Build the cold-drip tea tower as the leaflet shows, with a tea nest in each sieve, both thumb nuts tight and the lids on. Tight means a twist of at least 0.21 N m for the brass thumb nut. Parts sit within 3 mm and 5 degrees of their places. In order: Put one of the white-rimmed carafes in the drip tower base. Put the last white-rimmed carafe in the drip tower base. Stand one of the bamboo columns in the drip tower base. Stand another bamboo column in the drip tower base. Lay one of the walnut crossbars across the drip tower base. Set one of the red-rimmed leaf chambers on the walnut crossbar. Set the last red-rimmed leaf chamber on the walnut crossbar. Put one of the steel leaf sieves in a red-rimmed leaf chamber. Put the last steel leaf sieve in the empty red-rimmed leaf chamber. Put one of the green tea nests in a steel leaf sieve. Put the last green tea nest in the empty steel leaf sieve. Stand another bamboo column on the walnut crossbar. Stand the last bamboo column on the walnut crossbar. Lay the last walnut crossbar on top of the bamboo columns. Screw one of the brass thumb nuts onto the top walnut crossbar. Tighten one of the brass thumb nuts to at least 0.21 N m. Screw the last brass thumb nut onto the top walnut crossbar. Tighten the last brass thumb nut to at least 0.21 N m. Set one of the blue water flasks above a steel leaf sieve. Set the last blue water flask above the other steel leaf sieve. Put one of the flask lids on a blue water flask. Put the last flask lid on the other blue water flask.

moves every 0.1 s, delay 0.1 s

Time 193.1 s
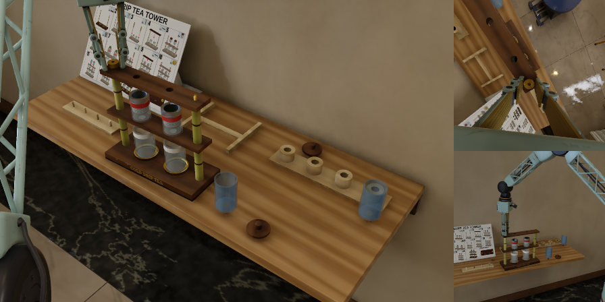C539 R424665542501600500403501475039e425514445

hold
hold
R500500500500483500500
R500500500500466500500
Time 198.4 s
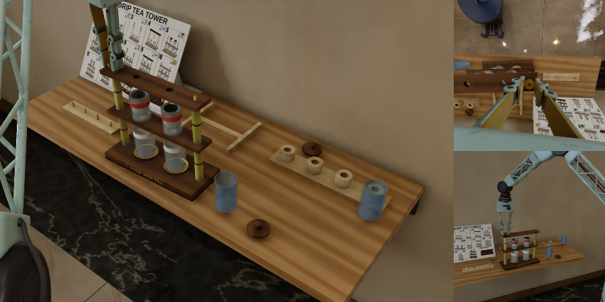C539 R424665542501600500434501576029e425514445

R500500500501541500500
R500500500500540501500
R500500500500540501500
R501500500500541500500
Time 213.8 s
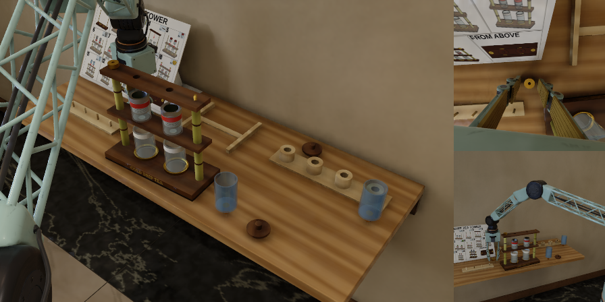C539 R430735577500600500565500424051e429580482

hold
R500500500500500500467
hold
hold
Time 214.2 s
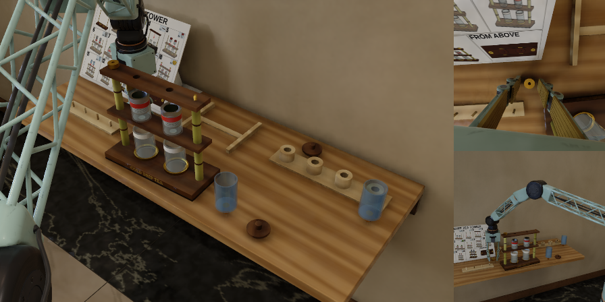C539 R430735577500600500565500424050e429580482

hold
hold
hold
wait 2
R500494500
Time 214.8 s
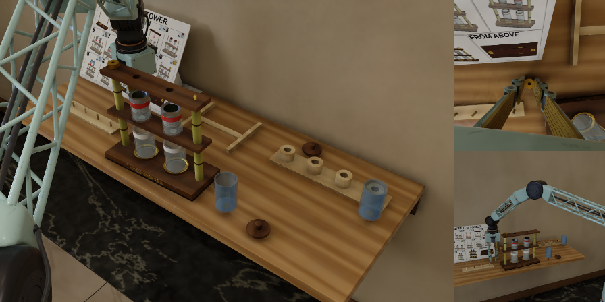C539 R430735577500600500565500424027e429581482

R500486500
R501472500
R501461499
R501452498
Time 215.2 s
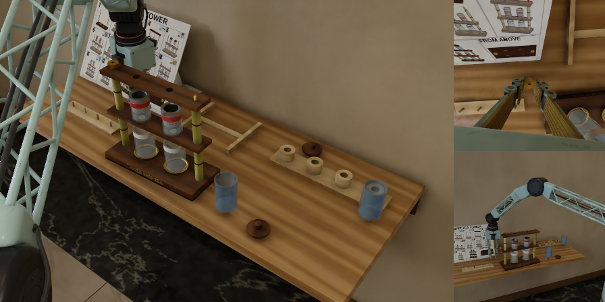C539 R431725577500600501565501424027e429572480

R502448496
R504447495
R505447493
R506451492
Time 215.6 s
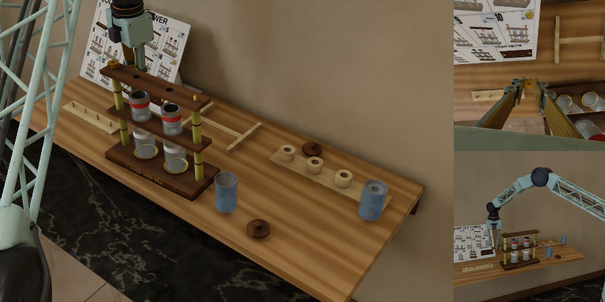C539 R432705576500600502565501424027e430560475

R507455490498499500500
R507462489498495500500
R507467489498489500500
R510466486499481500500
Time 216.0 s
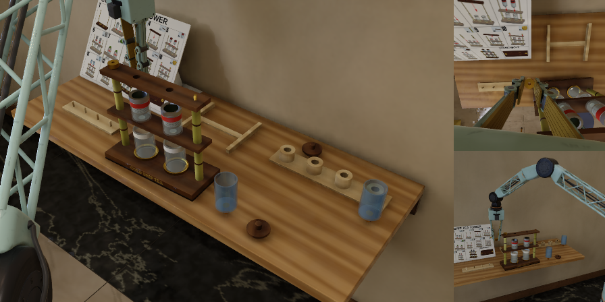C539 R435687571500600501569501427027e432546468

R513461480499475500500
R518459473499471500500
R521463468498470500500
R524470464498470500500
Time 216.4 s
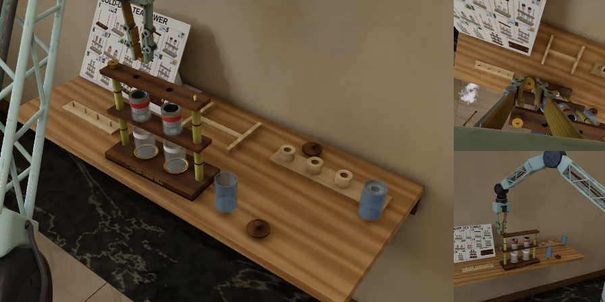C539 R442669560500600502593501464027e436526455

R526473462498470499500
R527475461498470499500
R527476460497470499500
R527476459497470499500
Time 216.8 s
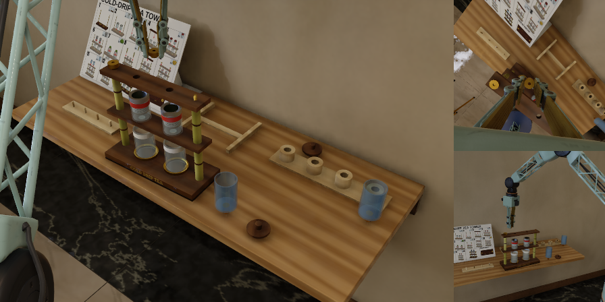C539 R452659545500600503600500503027e440514445

R527476460497470500500
R527476460497470500500
R527478460498470499500
R527480460498470499500
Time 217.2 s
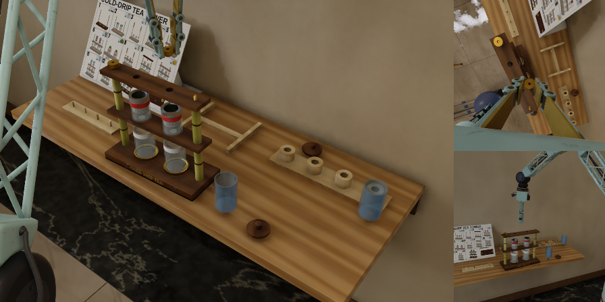C539 R465648525500600502585499552027e447498427

R527484460498471499500
R525492466498475499500
R520500472498481499500
R516511477497489499500
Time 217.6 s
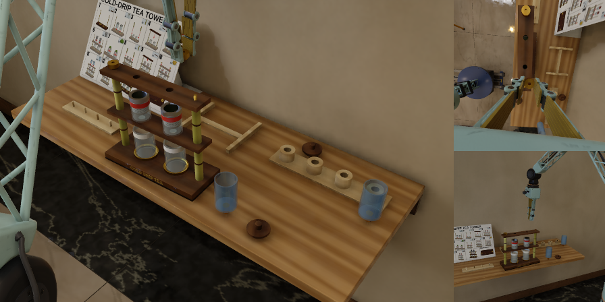C539 R474643512500600502563498578027e450492417

R513521480
R510531486
R506536491500500500500
R503530496
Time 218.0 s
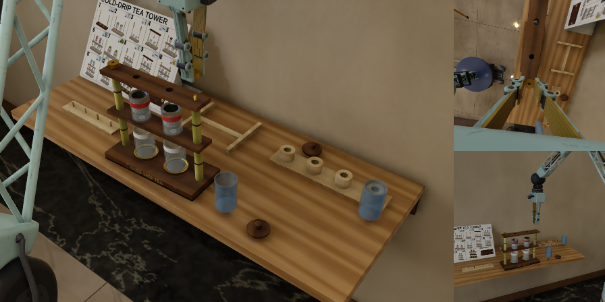C539 R479653504500600500558500582027e454492417

R501518499
R500507499
hold
hold
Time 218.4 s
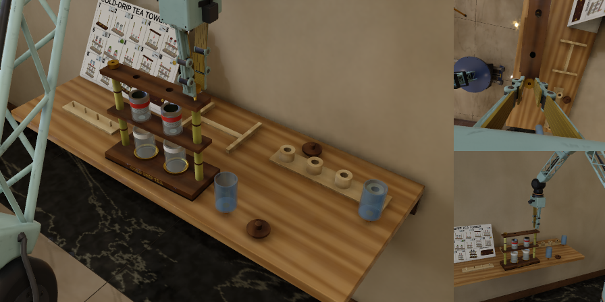C539 R479661503500600500558500582027e456495421

hold
R500502501
R500505501
R499507501
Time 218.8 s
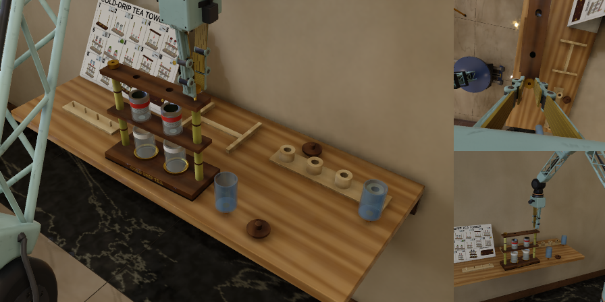C539 R479662504500600500558500582027e456496421

R499507500
R500506500
R500506500
hold
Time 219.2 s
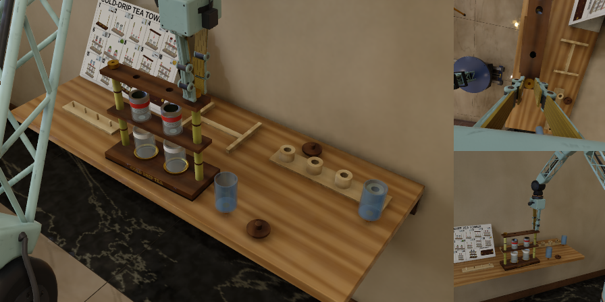C539 R479664504500600500558500582027e456497422

hold
hold
hold
R500501501500517500500
R500501501500534500500
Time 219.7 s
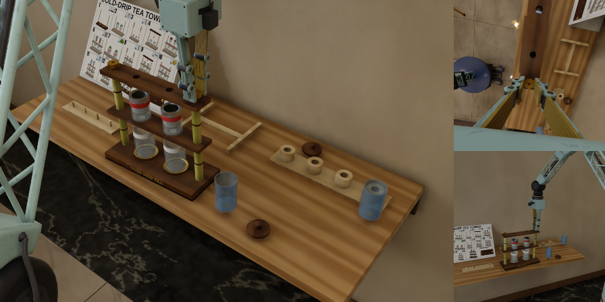C539 R479665504500600500558500582027e456497423

R500501501500540500500
R500501501500540500500
R500501501500541500500
R500501501500541500500
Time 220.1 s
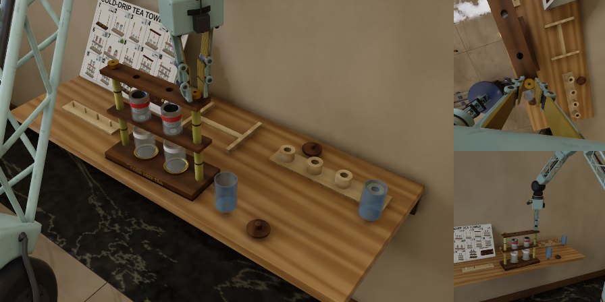C539 R479665504500600500592500540027e456497423

R500501501500540500500
R500501501500540500500
R500501501500541500500
R500501501500541500500
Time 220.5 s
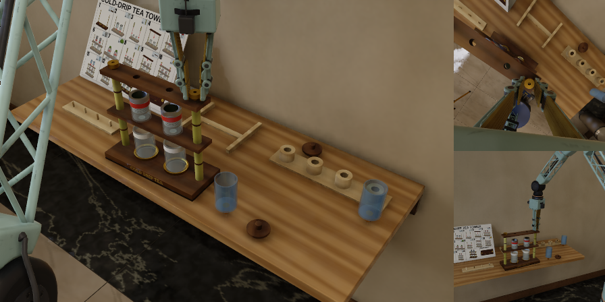C539 R479665504500600500596500473027e456497423

R500501501500541500500
R500501501500540500500
R500501501500540500500
R500501501500541500500
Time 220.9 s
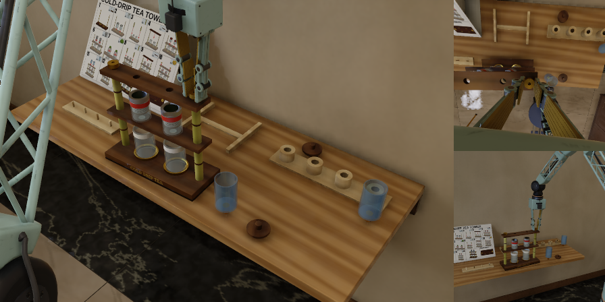C539 R479665504500600500569500428027e456497423

R500501501500541500500
R500501501500541500500
R500501500500540500500
R500501500500540500500
